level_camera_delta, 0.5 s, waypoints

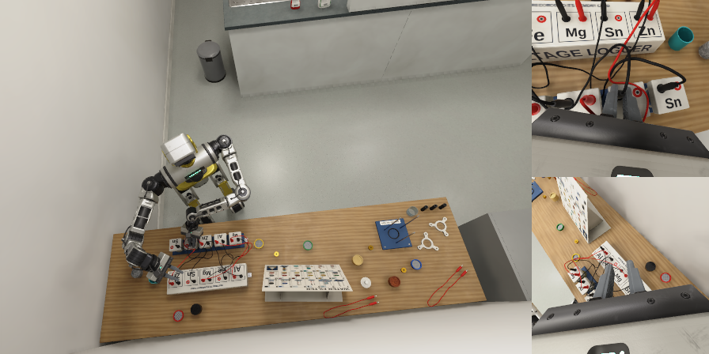R -451 1281 124, 57 78 -26, -41 0 -91, 23. L -496 1577 318, -15 78 -60, -97 0 25, 11. Base. Camera 2467, -5 91 42, 100 5 0

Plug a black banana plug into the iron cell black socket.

R500500499500500500500 L501500500502500500515 B500500500
